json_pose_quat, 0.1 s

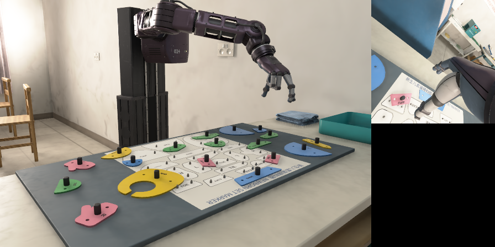R 652 -247 207, 0 0 -100, 93 -36 0, 81, tips 13 -11 103, 20 89 104, 5 90 105, -9 33 56, -18 32 50. Base. Camera 954 -1123 333, -57 79 -23, 81 58 0
{"arm": {"position": [0.652, -0.247, 0.207], "rotation": [0.002, -0.825, -0.565, 0.000], "gripper": 0.081, "thumb": [0.013, -0.011, 0.103], "index": [0.020, 0.089, 0.104], "middle": [0.005, 0.090, 0.105], "ring": [-0.009, 0.033, 0.056], "little": [-0.018, 0.032, 0.050]}, "base": [0.000, 0.000, 0.000]}

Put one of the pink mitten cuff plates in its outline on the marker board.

{"arm": {"position": [0.652, -0.247, 0.191], "thumb": [0.013, -0.010, 0.103], "ring": [-0.009, 0.033, 0.055], "little": [-0.018, 0.032, 0.051]}}
